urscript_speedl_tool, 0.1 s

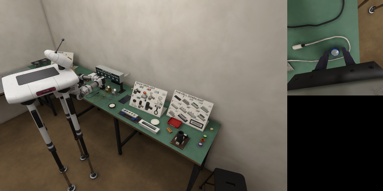R -809 1222 1857, 1 100 0, -61 0 -80, 44. Base. Camera 1247, 0 57 82, 100 0 0

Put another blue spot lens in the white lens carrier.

speedl(in_tool([-0.002, -0.002, 0.008, 0.00, 0.00, 0.00]), a=5)
rq_move(153)
set_base([0.000, 0.000, 0.00])
